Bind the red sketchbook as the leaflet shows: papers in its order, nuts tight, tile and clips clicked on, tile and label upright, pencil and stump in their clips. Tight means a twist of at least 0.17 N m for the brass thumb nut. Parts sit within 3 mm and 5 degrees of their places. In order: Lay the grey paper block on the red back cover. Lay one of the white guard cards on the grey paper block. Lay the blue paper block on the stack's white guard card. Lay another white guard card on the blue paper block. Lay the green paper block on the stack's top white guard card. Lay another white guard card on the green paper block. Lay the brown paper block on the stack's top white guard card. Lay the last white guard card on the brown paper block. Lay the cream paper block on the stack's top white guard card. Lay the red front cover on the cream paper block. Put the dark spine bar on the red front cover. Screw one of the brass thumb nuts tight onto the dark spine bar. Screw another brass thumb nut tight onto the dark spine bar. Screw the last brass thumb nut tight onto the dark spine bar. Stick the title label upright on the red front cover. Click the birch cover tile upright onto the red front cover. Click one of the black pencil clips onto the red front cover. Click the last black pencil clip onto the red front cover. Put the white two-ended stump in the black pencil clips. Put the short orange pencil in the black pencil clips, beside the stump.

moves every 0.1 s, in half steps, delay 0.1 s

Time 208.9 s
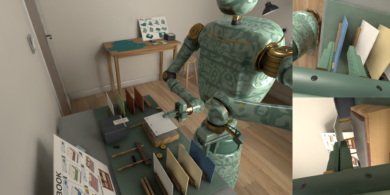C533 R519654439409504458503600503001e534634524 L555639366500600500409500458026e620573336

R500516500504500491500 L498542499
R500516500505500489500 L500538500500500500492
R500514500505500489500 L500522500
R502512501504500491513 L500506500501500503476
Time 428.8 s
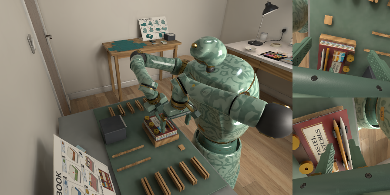C533 R516651438532594515586465538044e484592501 L526633399495599511409500458110e582578343

R469426560473500523540 L505472527507500503500
R469426560473500523540 L502486514
R469432554476502522540
R477448542481502515540
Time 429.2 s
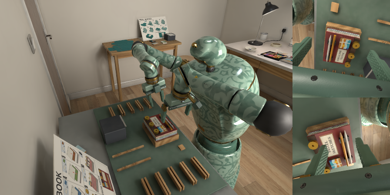C533 R508634451514599494590490542060e487584528 L527626406492598516409499458110e581577344

R484466528488500510535
R491482514
R498492504499500502500
hold
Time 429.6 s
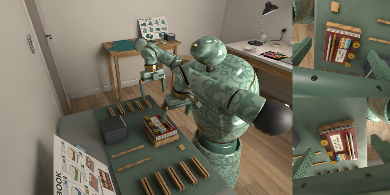C533 R505628456508599486591499542110e489584535 L527626406492598516409499458110e581577344

hold
L502498501
hold
hold
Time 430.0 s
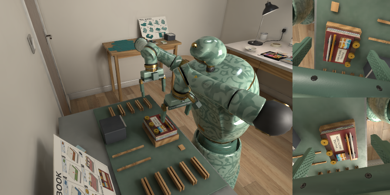C533 R505628456508599486591499542110e489583535 L527626406492598516409499458110e581577344

hold
hold
hold
hold
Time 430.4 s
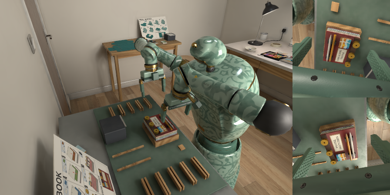C533 R505628456508599486591499542110e489583535 L527626406492598516409499458110e581577344

done
